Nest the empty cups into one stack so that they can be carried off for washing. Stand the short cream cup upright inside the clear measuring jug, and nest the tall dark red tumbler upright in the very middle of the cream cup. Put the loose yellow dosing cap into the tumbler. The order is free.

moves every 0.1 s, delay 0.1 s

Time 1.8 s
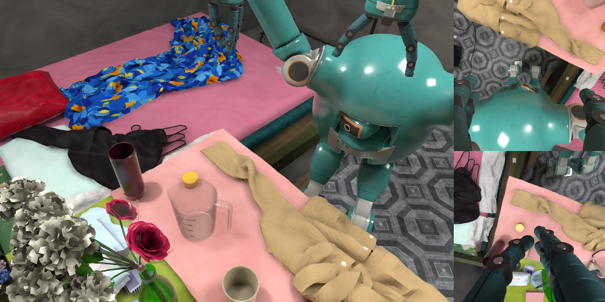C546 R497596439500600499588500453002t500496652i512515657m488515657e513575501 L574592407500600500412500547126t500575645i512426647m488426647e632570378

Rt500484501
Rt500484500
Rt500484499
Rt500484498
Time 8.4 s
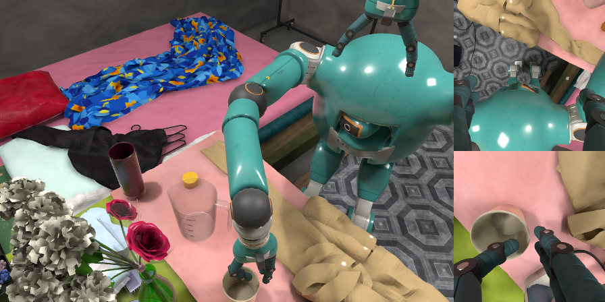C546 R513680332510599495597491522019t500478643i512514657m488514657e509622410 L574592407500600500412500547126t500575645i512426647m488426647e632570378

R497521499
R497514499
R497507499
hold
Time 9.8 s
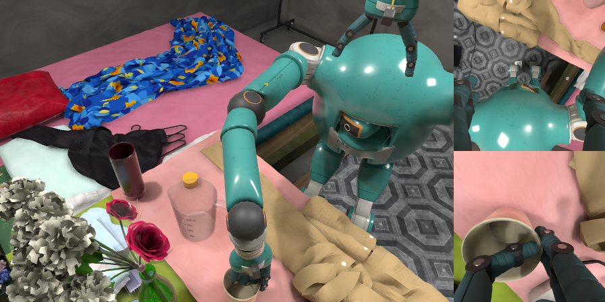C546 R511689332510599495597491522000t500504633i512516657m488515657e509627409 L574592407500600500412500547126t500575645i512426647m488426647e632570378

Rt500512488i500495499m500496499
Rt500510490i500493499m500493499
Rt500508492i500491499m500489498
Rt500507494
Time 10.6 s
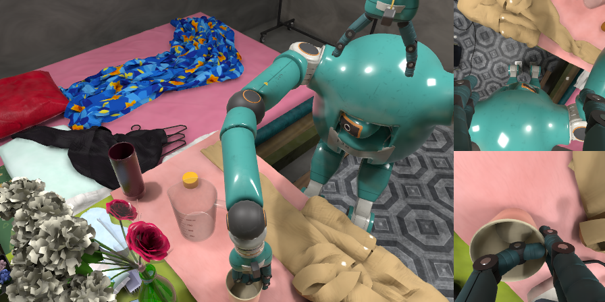C546 R511688332510599495597491522000t500509629i512521658m488521657e508626410 L574592407500600500412500547126t500575645i512426647m488426647e632570378

R491457513
R490451514
R490449516e494471514
R488450518
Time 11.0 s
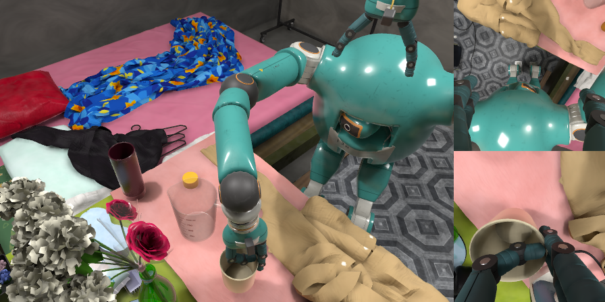C546 R507671337510599495597491522000t500509629i512521658m488521657e504617415 L574592407500600500412500547126t500575645i512426647m488426647e632570378

R486452521
R482459527
R477467533
R473479540501500500500
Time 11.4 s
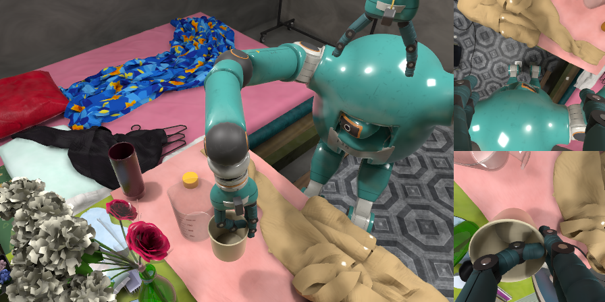C546 R501651347510599494597491522000t500508629i512521658m488521657e500607424 L574592407500600500412500547126t500575645i512426647m488426647e632570378

R472488544
R470496545
R470499545
R472503543
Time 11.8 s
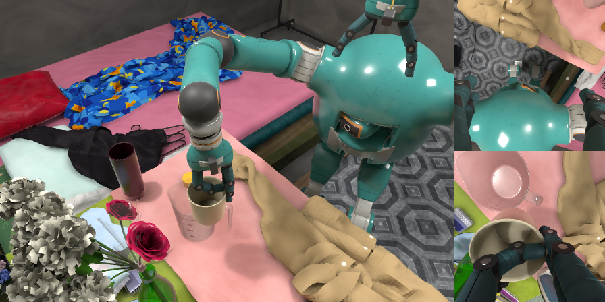C546 R489645365510599495597491522000t500508629i512521658m488521657e489604441 L574592407500600500412500547126t500575645i512426647m488426647e632570378

R475506538
R484510524e491503524
R493513511e495503512
R498510503e498502504
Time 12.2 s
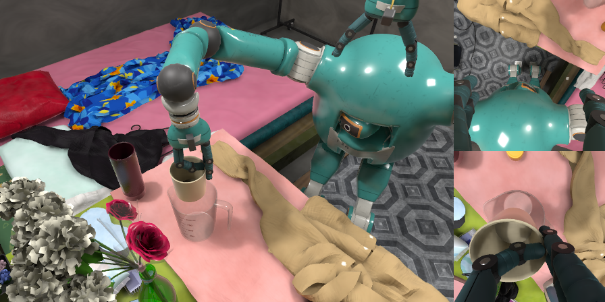C546 R479647381510599495597491522000t500509629i512521658m488521657e482605456 L574592407500600500412500547126t500575645i512426647m488426647e632570378

hold
hold
hold
hold
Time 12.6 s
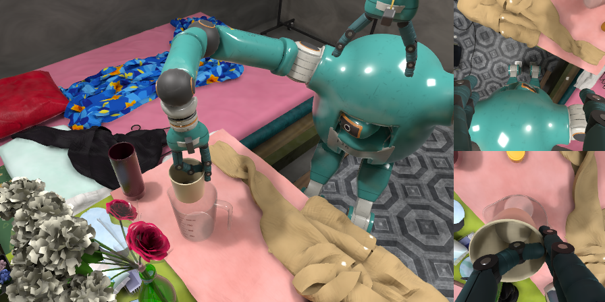C546 R478650381510599495597491522000t500508629i512521658m488521657e481606457 L574592407500600500412500547126t500575645i512426647m488426647e632570378

hold
R500508499
R501518499500500501500
R501529499
R500535499
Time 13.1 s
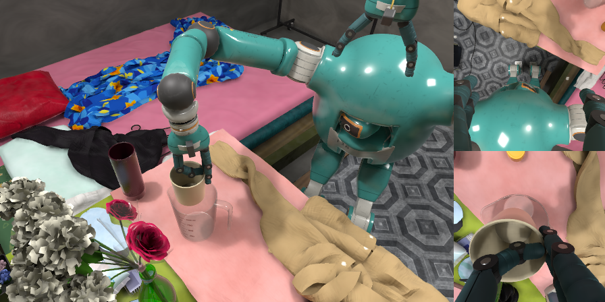C546 R479654381510599495597491522000t500508629i512521658m488521657e481607457 L574592407500600500412500547126t500575645i512426647m488426647e632570378

R500537499
R501537500
R501537500
R500536500e497510499
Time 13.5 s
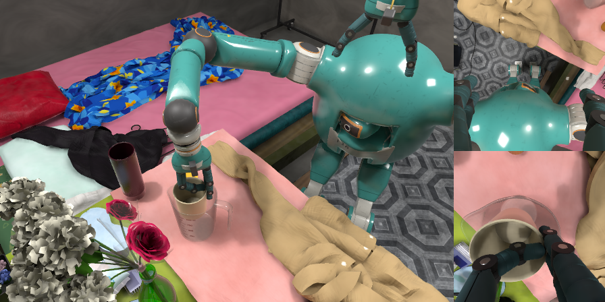C546 R479667381509599496597492522000t500509629i512521658m488521657e479612458 L574592407500600500412500547126t500575645i512426647m488426647e632570378

R500531500e498508498
R500526500e499506497
R500519500
R500514501
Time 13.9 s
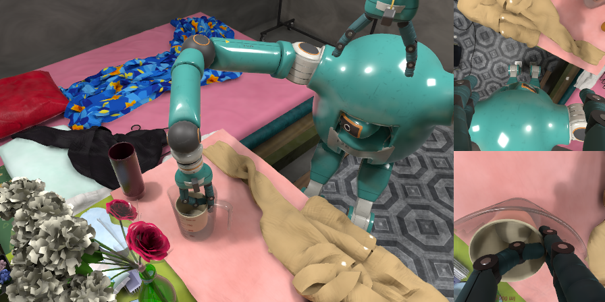C546 R479683380509599496597492522000t500508629i512521658m488521657e478616457 L574592407500600500412500547126t500575645i512426647m488426647e632570378

R500511501
R500509500
R500505499
R500502500
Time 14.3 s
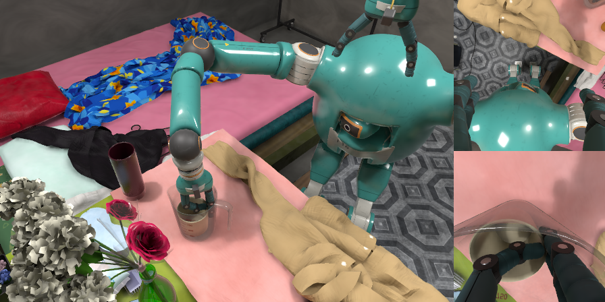C546 R479688381509599495597492522000t500508629i512521658m488521657e478618457 L574592407500600500412500547126t500575645i512426647m488426647e632570378

hold
hold
Rt500492507i500499500m500499500
Rt500484511i500499500m500499500
Ri500499500m500501500
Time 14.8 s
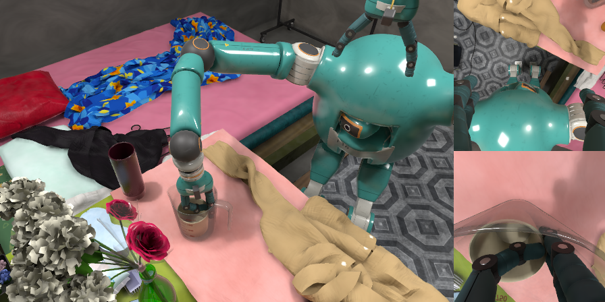C546 R479689381509599495597492522000t500508629i512521658m488521657e478618457 L574592407500600500412500547126t500575645i512426647m488426647e632570378

Rt500487506m500501500
Rt500488503
Rt500491502
hold
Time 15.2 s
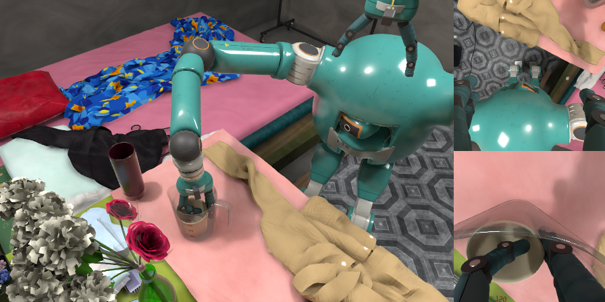C546 R479689381509599495597492522014t500490640i512521658m488521657e478618457 L574592407500600500412500547126t500575645i512426647m488426647e632570378

Rt500498502
Rt500499502
Rt500498502
Rt500498502
hold
R500499500
R501495500
R501489500
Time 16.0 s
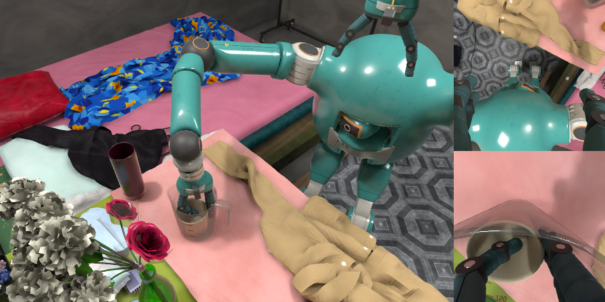C546 R479689381509599495597492522021t500482644i512521658m488521657e478618457 L574592407500600500412500547126t500575645i512426647m488426647e632570378

R501481500t500501499
R501474500
R501468500t500502498
R500463500t500503498
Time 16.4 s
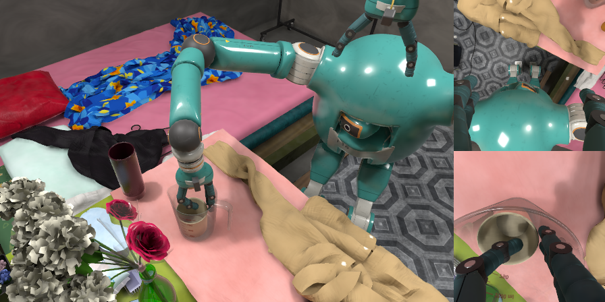C546 R479680381509599495597492521020t500483644i512520658m488521657e478615458 L574592407500600500412500547126t500575645i512426647m488426647e632570378

R500459499
R500459499
R500468499
R500479500e504489498
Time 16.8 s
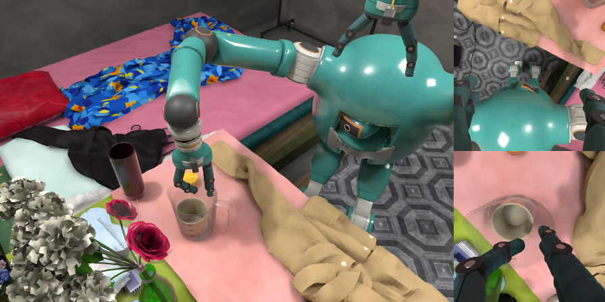C546 R479662381509599495597492522018t500486642i512520658m488521657e479611458 L574592407500600500412500547126t500575645i512426647m488426647e632570378

R500490500e503492499
R500496500500500501500e501497499
hold
hold
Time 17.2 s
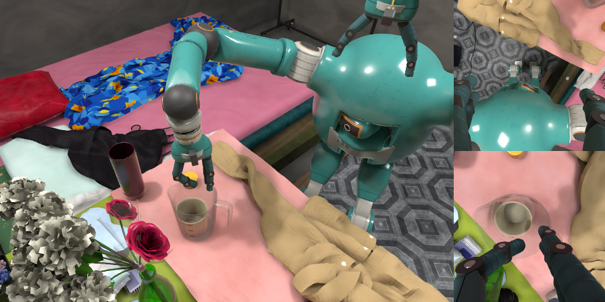C546 R479658381509600495597492522018t500486642i512520658m488521657e481608457 L574592407500600500412500547126t500575645i512426647m488426647e632570378

Rt500499501i500501500
Rt500491504i500509500m500508500
Rt500472508i500527498m500526498
Rt500454506i500542494m500537495
Rt500450500i500545491m500545490
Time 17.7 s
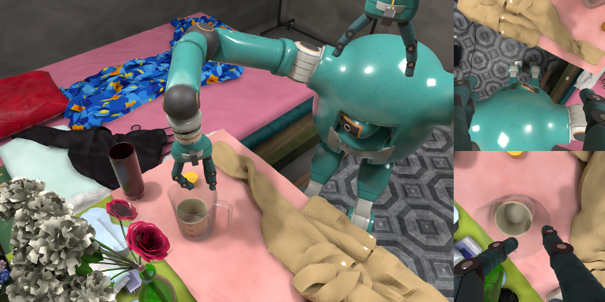C546 R479659381509600495597493522046t500470648i512530658m488534657e481608457 L574592407500600500412500547126t500575645i512426647m488426647e632570378

Rt500465496i500541488
Rt500481495i500524491m500520493
Ri500514493
Rt500496499
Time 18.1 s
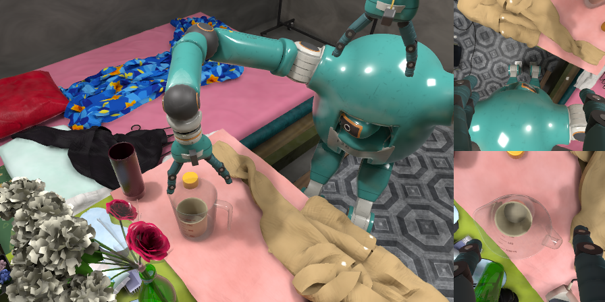C546 R479659381509600495597493522126t500427646i512568651m488572648e481608457 L574592407500600500412500547126t500575645i512426647m488426647e632570378

Rt500499499
R499500501500499500500t500505500i500499497m500496499 L499501500t500496500i500504500m500504500
R497500505498497498500t500513500i500490499m500488500 L493506501499502501500t500488500i500512500m500512500
R494501510496495497500t500513500i500489500 L486512502498504503500t500488500i500512500m500512500
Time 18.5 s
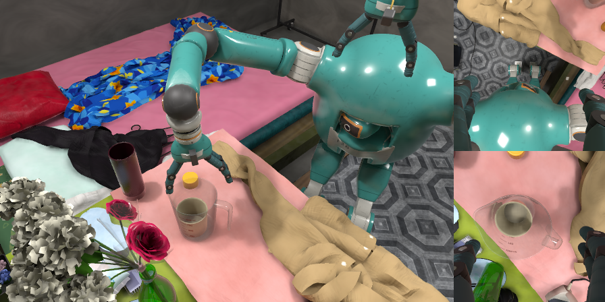C546 R479659381509599495597492523126t500428646i512571647m488571647e480608458 L574593407500600500412500548126t500573646i512429647m488429647e632570378

R490502518494492495500t500510500i500490500m500490500 L475521504498507504500t500490500i500511500m500511500
R487501525492490493500t500502501i500498501m500498501 L467528504497510506500t500493500i500511500m500511500
R484501528490488492500t500496500i500499500m500499500 L462533505496511507500t500494500i500511500m500511500
R484502529489487491500t500499499i500498499m500498499 L461534505496511507500t500494500i500511500m500511500
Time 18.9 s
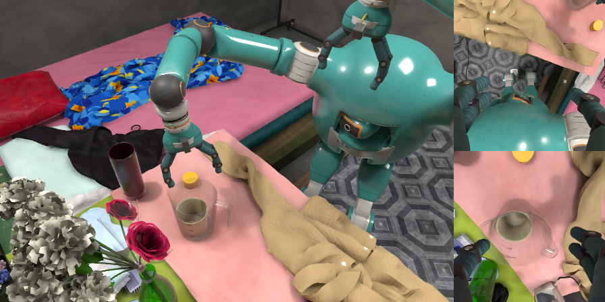C546 R475659389518597487593488536105t500438646i512561647m488561647e478610468 L562602408493600496418496558099t500560646i512444647m488444647e627573377

R484502529489487491500t500502499 L461534505496511507500t500494500i500511500m500511500
R483502529489487491500t500503500i500501500m500501500 L461534504495512508500t500493500i500511500m500511500
R483502529490487492500t500511501i500493501m500493501 L461535504495512508500t500492500i500510500m500510500e481514501
R484502529490487492500t500502500i500499500m500499500 L460535505496511508500t500491500i500505500m500505500e480516501
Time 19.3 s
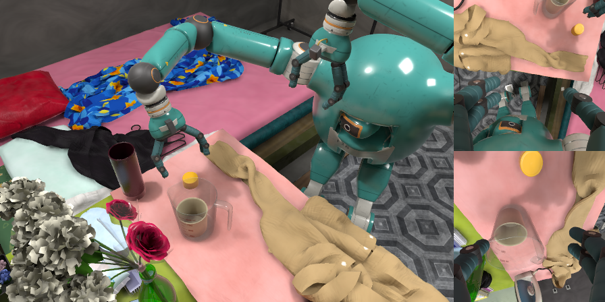C546 R468660402534591476582484555103t500439646i512559647m488560647e477614483 L545617410481598492430493571078t500552646i512457647m488457647e617580377

R484502528489487491500t500505501i500494501m500494501 L460534505496511508500t500491500i500503500m500503500e475525498
R483502528489487491500t500497499i500502499m500502499 L461534505496512508500t500491500e473528498
R483503528490487492500 L461535504496512507500t500496499i500507499m500507499e477525501
R484502528490487492500t500497499 L461534504496511508500i500501500m500501500
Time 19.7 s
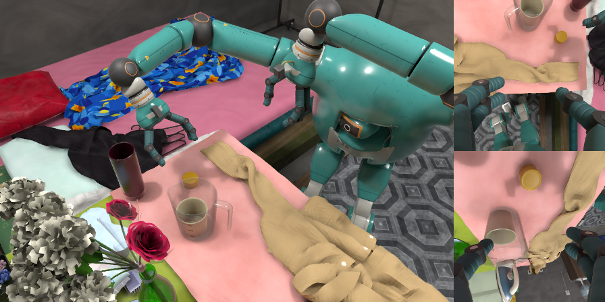C546 R461660414550581470568485572095t500443646i512556647m488556647e477616491 L527632412470595490444491583064t500542646i512461647m488461647e607589377

R485503528490487492500i500502500 L461534505496511508500t500493499i500505499m500505499
R486506526489487492500m500501500 L460534505496512508500t500499500i500498500m500498500
R491517521491488493500 L460535504496512507500
R496530515493491494500 L460535504496511508500
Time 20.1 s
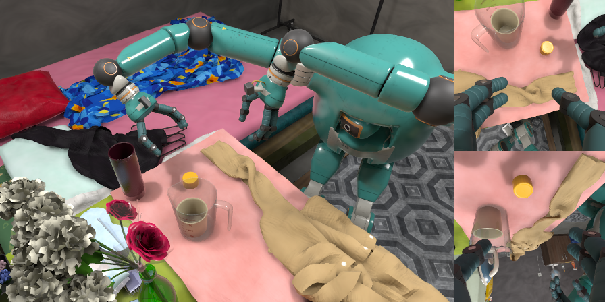C546 R456662425564570469551491585100t500441645i512558647m488558646e477618490 L510647415458590491461491591057t500538645i512464646m488464646e598599379

R504542507 L461535504495511508500t500501500
R510549500499498499500 L461534504495512508500
R513549496 L461534504496512508500
R512546495e498507494 L461535503496511508500
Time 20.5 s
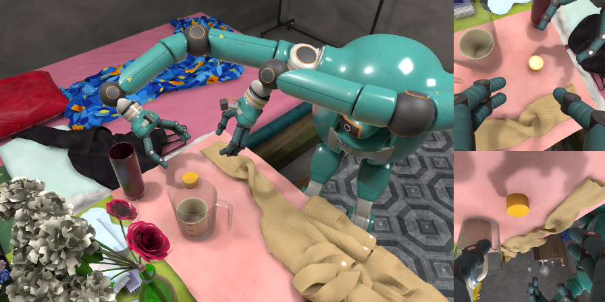C546 R458680427569565470545493589100t500441645i512558647m488558646e475623489 L493662417447585494478494597060t500540645i512462646m488462646e590610384

R509535497 L462537502496510507500
R506523498 L465539502497509506500
R503512500 L469539501498505504500e487531525
R501503499 L474537500499502502500e487529530
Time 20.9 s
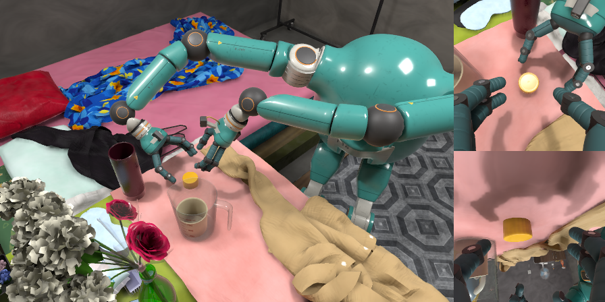C546 R461693426569566470545493589100t500441645i512558647m488558646e475626486 L479676418440580498492497600060t500540645i512462646m488462646e583625391

L481529500e490524528
L488520499
L494509499
hold
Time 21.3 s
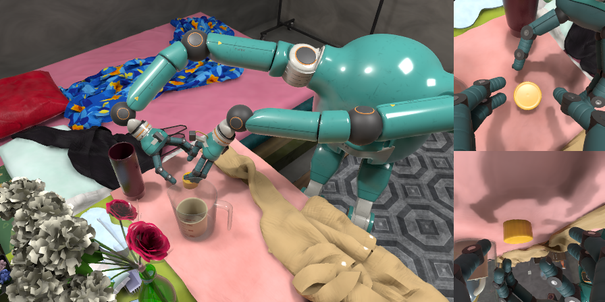C546 R461694426569566470545493589100t500441645i512558647m488558646e474626486 L470689418439579498494498600060t500540645i512462646m488462646e578635403

hold
hold
hold
R504506497 L501506499
R509511495 L501513499
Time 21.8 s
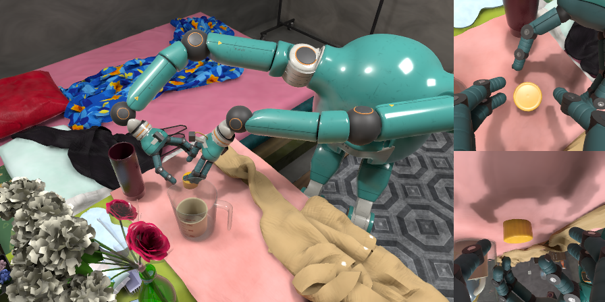C546 R461694426569566470545493589100t500441645i512558647m488558646e474626486 L470689418439579498493498600060t500540645i512462646m488462646e578636404

R511514494 L501519500
R509513495500501500500 L500521500
R506512496 L500518500
R504510498 L500513500
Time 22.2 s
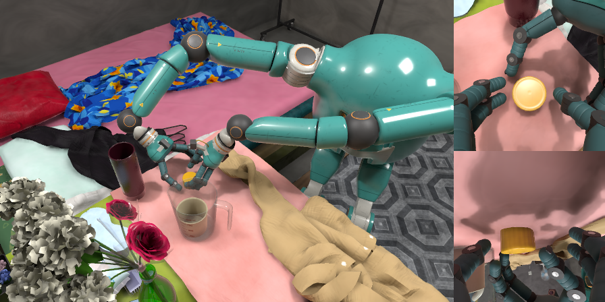C546 R466700423569566470546493589100t500441645i512558647m488558646e474627486 L470697418439579498493497600060t500540645i512462646m488462646e578640404

R502508499 L500507500
R501507500
R501505500
hold
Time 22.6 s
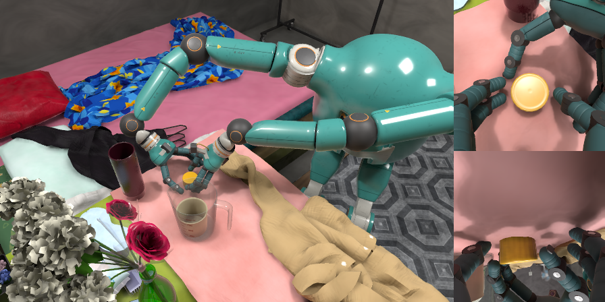C546 R466703423569566469546493589100t500441645i512558647m488558646e474628485 L470700418439579498493497600060t500540645i512462646m488462646e578642405

hold
L500503500
Ri500499500 L500505500
L500504500
hold
